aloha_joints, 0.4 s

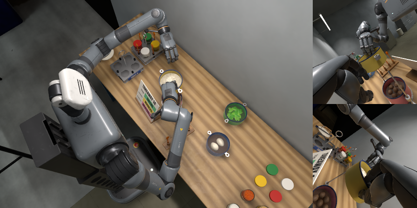R joints 11 25 -17 129 -133 67 147, 445 16 261, 43 20 -88, 31 88 35, 0, tips 17 36 123, 24 52 124, 6 51 123, -14 57 120. L joints 39 48 -16 82 118 -96 -69, 550 190 251, -12 -40 -91, 19 89 -42, 26, tips 17 -26 123, 25 -68 125, 6 -68 124, -15 -69 121. Torso joints 700. Camera 170 -433 1297, 16 38 -91, 84 -54 -8
[0.682, 0.837, -0.286, 1.437, 2.051, -1.679, -1.210, 0.27, 0.017, -0.026, 0.123, 0.025, -0.068, 0.125, 0.006, -0.068, 0.124, -0.015, -0.069, 0.121, 0.185, 0.432, -0.297, 2.251, -2.327, 1.175, 2.570, 0.00, 0.017, 0.036, 0.123, 0.024, 0.052, 0.124, 0.006, 0.051, 0.123, -0.014, 0.057, 0.120, 0.700]

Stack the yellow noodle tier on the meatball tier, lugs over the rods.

[0.681, 0.837, -0.286, 1.438, 2.051, -1.679, -1.210, 0.27, 0.017, -0.025, 0.123, 0.025, -0.068, 0.125, 0.006, -0.068, 0.124, -0.015, -0.068, 0.121, 0.166, 0.438, -0.320, 2.210, -2.321, 1.153, 2.535, 0.00, 0.021, 0.061, 0.113, 0.023, 0.040, 0.119, 0.006, 0.046, 0.120, -0.014, 0.052, 0.118, 0.700]
